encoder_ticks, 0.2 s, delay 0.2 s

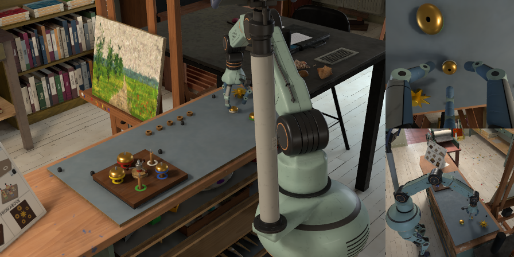R joints 29 44 75 4 56 -79, 526 -297 957, 1 0 -100, 67 75 0, 66, tips 0 -41 147, 35 20 146, -35 21 147. Torso joints 302. Base. Camera -737 1057 1877, 65 -58 -49, -68 -73 -3
2380,2546,2897,2090,2687,1146,66,0,-41,147,35,20,146,-35,21,147,302,0,0,2048

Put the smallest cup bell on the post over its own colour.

2378,2560,2902,2090,2668,1147,51,0,-33,147,29,17,146,-28,16,147,302,0,0,2048
